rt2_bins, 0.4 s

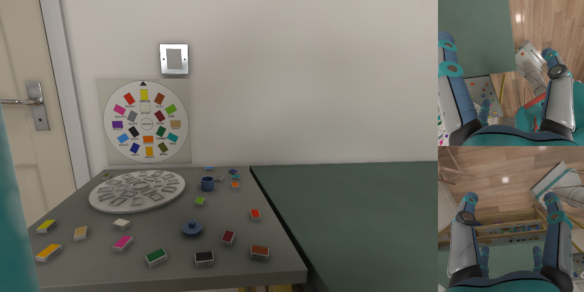R 360 -454 255, 0 0 -100, 0 100 0, 126, tips 0 -73 123, 72 0 123, 0 72 123, -72 0 123. L 412 -71 323, 0 0 -100, -1 -100 0, 124, tips 0 69 123, 96 0 108, 0 -69 124, -96 0 108. Base. Head 49 15. Camera 139 70 245, 64 73 -25, 75 -66 0

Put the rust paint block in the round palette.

0 128 128 128 128 128 128 0 128 128 128 128 128 128 128 128 128 128 128 128 121 170 108 128 128 92 67 128 122 128 128 128 128 128 138 128 128 128 128 128 128 128 128 128
